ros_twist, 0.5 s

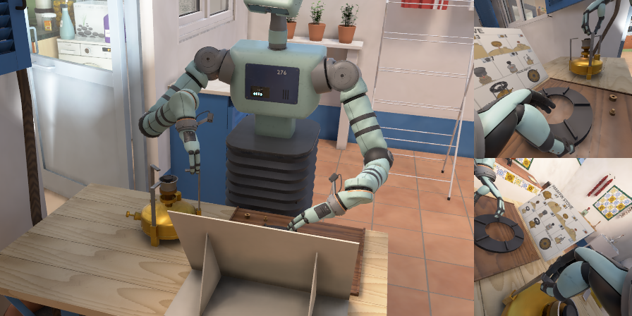R 475 -137 206, -2 5 -100, 90 43 0, 8, tips 13 28 104, 18 48 105, 4 48 105. L 457 183 69, -36 -50 -79, -81 58 0, 62, tips 12 -2 105, 18 -76 106, 3 -77 106. Base. Camera 1697 330 805, -89 -25 -39, -28 96 3

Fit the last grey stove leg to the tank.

right_twist: {linear: {x: 0.000, y: 0.000, z: -0.022}, angular: {x: 0.00, y: 0.00, z: 0.00}}
right_gripper: {position: 0.000}
right_thumb: {thumb_x: 0.000, thumb_y: 0.000, thumb_z: 0.000}
right_index: {index_x: 0.000, index_y: 0.000, index_z: 0.000}
right_middle: {middle_x: 0.000, middle_y: -0.003, middle_z: 0.000}
left_twist: {linear: {x: 0.000, y: 0.000, z: 0.000}, angular: {x: 0.00, y: 0.00, z: 0.00}}
left_gripper: {position: 0.062}
left_thumb: {thumb_x: 0.000, thumb_y: 0.000, thumb_z: 0.000}
left_index: {index_x: 0.000, index_y: 0.000, index_z: 0.000}
left_middle: {middle_x: 0.000, middle_y: 0.000, middle_z: 0.000}
cmd_vel: {linear: {x: 0.000, y: 0.000}, angular: {z: 0.000}}
